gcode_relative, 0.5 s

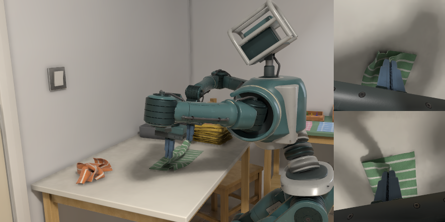R 376 -57 844, 12 0 -99, -99 -4 -12, 2. L 364 181 843, 12 0 -99, 99 6 12, 2. Base. Camera -162 1244 1237, 44 -88 -19, -90 -44 -4

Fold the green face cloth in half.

T1 G91 G1 X-19.1 Y-0.9 Z-30.2 A-0.2 B-0.6 C0.0 S0.0
T2 G91 G1 X-19.4 Y-1.2 Z-28.8 A0.4 B-0.7 C0.0 S0.0
